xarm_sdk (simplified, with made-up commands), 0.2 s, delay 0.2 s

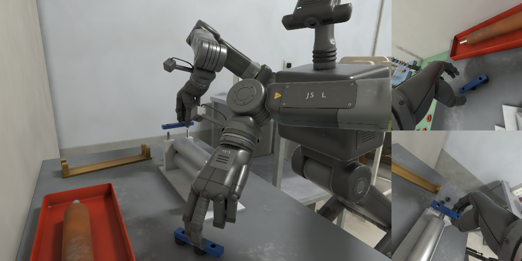R 462 -126 153, 4 -1 -100, 3 -100 2, 11, tips 15 34 124, 24 60 126, 6 60 125, -10 42 56, -22 42 51. L 565 250 67, 1 0 -100, -85 -52 -1, 60, tips 15 -9 124, 24 -84 125, 7 -85 126, -10 -41 66, -22 -39 59. Base. Camera 738 584 340, -39 -88 -27, -92 40 0
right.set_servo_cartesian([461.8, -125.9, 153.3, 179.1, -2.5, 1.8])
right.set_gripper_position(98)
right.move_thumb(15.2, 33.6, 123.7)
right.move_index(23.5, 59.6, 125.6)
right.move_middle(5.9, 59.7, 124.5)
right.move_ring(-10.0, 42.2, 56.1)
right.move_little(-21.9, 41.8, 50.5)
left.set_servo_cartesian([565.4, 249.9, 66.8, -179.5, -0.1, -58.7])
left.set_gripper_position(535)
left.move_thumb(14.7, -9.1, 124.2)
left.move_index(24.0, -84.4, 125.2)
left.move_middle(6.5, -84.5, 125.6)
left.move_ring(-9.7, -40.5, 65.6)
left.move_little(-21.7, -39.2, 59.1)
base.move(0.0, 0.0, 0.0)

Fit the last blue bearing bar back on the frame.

right.set_servo_cartesian([461.4, -125.8, 150.8, 179.2, -2.7, 1.5])
right.set_gripper_position(0)
right.move_thumb(18.2, 59.6, 113.7)
right.move_index(21.7, 45.1, 119.4)
right.move_middle(5.4, 48.2, 119.4)
right.move_ring(-10.0, 43.2, 56.1)
right.move_little(-21.2, 41.0, 50.9)
left.set_servo_cartesian([564.6, 249.3, 62.4, -179.6, -0.1, -58.2])
left.set_gripper_position(533)
left.move_thumb(14.7, -9.1, 124.3)
left.move_middle(6.5, -84.9, 125.6)
left.move_ring(-9.7, -40.5, 65.1)
left.move_little(-21.4, -39.3, 59.2)
base.move(0.0, -0.1, 0.0)
